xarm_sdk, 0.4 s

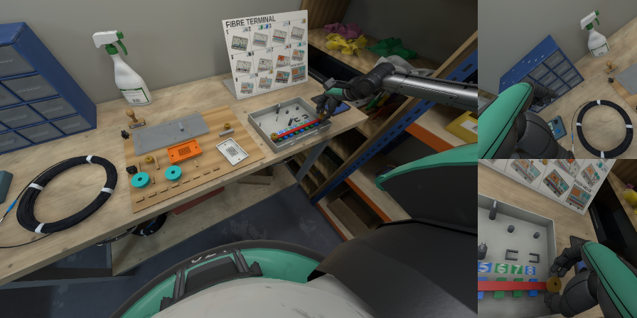R 475 -498 956, -1 1 -100, 96 -29 -1, 32, tips 15 23 125, 23 70 125, 6 70 126, -10 40 66, -21 39 60. L 361 378 1301, 0 -1 -100, -99 -16 0, 96, tips 15 12 123, 21 -106 124, 4 -106 125, -13 -107 122, -28 -104 102. Base. Head -18 52. Camera 95 -23 1364, 54 -19 -82, -30 -95 2
right.set_servo_cartesian([475.2, -497.7, 955.9, -179.3, -0.2, 73.2])
right.set_gripper_position(282)
right.move_thumb(14.7, 23.3, 124.6)
right.move_index(23.5, 69.9, 125.4)
right.move_middle(6.1, 70.4, 125.6)
right.move_ring(-9.6, 40.2, 66.3)
right.move_little(-21.2, 39.5, 59.9)
left.set_servo_cartesian([361.0, 378.0, 1301.4, -180.0, -0.4, -80.6])
left.set_gripper_position(850)
left.move_thumb(15.1, 12.0, 123.1)
left.move_index(21.1, -105.7, 124.2)
left.move_middle(4.0, -106.2, 125.3)
left.move_ring(-12.5, -106.9, 121.5)
left.move_little(-28.1, -104.4, 102.2)
base.move(0.0, 0.0, 0.0)
head.move(-17.6, 51.9)

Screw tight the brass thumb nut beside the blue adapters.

right.set_servo_cartesian([475.1, -500.3, 956.3, -180.0, -0.5, 108.8])
right.set_gripper_position(278)
right.move_thumb(14.9, 23.3, 124.6)
right.move_middle(6.1, 70.5, 125.6)
right.move_little(-21.1, 39.5, 60.0)
left.set_servo_cartesian([361.0, 377.9, 1301.5, -180.0, -0.4, -80.6])
